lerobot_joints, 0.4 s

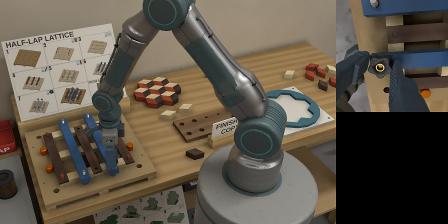R joints -45 36 120 0 24 155, 357 327 95, 0 0 -100, 94 -34 0, 40. Torso joints 298. Base. Camera -655 604 1077, 72 -34 -60, -41 -91 2
{"j1.pos": -45.1, "j2.pos": 35.7, "j3.pos": 120.2, "j4.pos": 0.0, "j5.pos": 23.6, "j6.pos": 155.3, "grip.pos": 44, "t1.pos": 297.9, "forward.pos": 0.0, "left.pos": 0.0, "turn_left.pos": 0.0}

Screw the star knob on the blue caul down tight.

{"j1.pos": -45.1, "j2.pos": 35.5, "j3.pos": 120.4, "j4.pos": 0.2, "j5.pos": 23.3, "j6.pos": 155.1, "grip.pos": 61, "t1.pos": 298.0, "forward.pos": 0.0, "left.pos": 0.2, "turn_left.pos": 0.0}
